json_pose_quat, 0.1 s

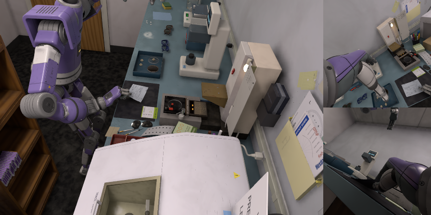R 327 -140 36, 74 48 -46, 39 25 89, 0, tips 14 37 125, 17 52 126, 6 43 71, -10 41 63. L 356 -16 477, 0 0 -100, -100 0 0, 96, tips 15 12 123, 21 -106 124, 4 -106 125, -13 -107 122. Camera 504 -1070 869, 0 72 -70, 99 8 8
{"right": {"position": [0.327, -0.140, 0.036], "rotation": [0.246, 0.409, 0.750, 0.457], "gripper": 0.000, "thumb": [0.014, 0.037, 0.125], "index": [0.017, 0.052, 0.126], "middle": [0.006, 0.043, 0.071], "ring": [-0.010, 0.041, 0.063]}, "left": {"position": [0.356, -0.016, 0.477], "rotation": [0.001, 0.707, -0.707, 0.000], "gripper": 0.096, "thumb": [0.015, 0.012, 0.123], "index": [0.021, -0.106, 0.124], "middle": [0.004, -0.106, 0.125], "ring": [-0.013, -0.107, 0.122]}}

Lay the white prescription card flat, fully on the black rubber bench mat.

{"right": {"gripper": 0.009, "thumb": [0.015, 0.031, 0.124], "index": [0.015, 0.065, 0.126], "middle": [0.006, 0.044, 0.074], "ring": [-0.010, 0.040, 0.066]}}
